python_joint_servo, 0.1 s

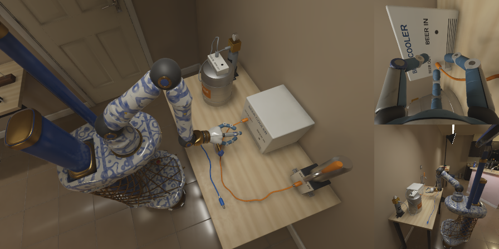R joints 5 49 -20 135 -18 -75 -136, 566 -146 940, 93 -9 -35, -26 52 -82, 37, tips 0 -27 147, 23 13 147, -23 13 146. Torso joints 585. Base. Camera 298 -464 1760, 7 49 -87, 93 -34 -11
arm.servo_j([0.092, 0.847, -0.342, 2.354, -0.306, -1.308, -2.381])
arm.gripper.move(0.037)
arm.move_thumb(0.000, -0.027, 0.147)
arm.move_index(0.023, 0.013, 0.147)
arm.move_middle(-0.023, 0.013, 0.146)
torso.move(0.585)
base.move(0.000, 0.000, 0.000)

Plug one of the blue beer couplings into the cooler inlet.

arm.servo_j([0.168, 0.709, -0.362, 2.377, -0.364, -0.961, -2.149])
